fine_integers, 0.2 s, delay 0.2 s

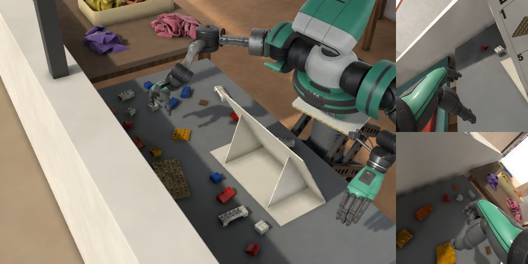R 537 -415 127, -1 0 -100, 4 -100 0, 50, tips 15 3 124, 15 91 125, 6 43 74, -10 40 66, -21 39 60. L 473 364 147, 0 1 -100, -100 0 0, 96, tips 15 12 123, 21 -106 124, 4 -106 125, -13 -107 122, -28 -104 102. Base. Camera 1455 724 1189, -54 -56 -63, -72 70 0
53704,-41516,12698,31384,568,-218,4973,1539,257,12425,1499,9137,12517,584,4323,7395,-965,4017,6573,-2127,3896,5997,47278,36378,14742,-22182,22166,52,9600,1505,1198,12309,2111,-10565,12424,397,-10619,12530,-1255,-10691,12154,-2813,-10440,10221,0,0,0

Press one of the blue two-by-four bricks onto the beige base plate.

48428,-47325,10796,30364,-8123,-339,4963,1531,250,12421,1503,9157,12516,582,4322,7384,-975,4029,6627,-2122,3898,6046,47260,36388,14737,-22182,22167,54,9600,1502,1196,12309,2112,-10564,12424,397,-10617,12530,-1257,-10692,12153,-2815,-10438,10221,2,-1,1
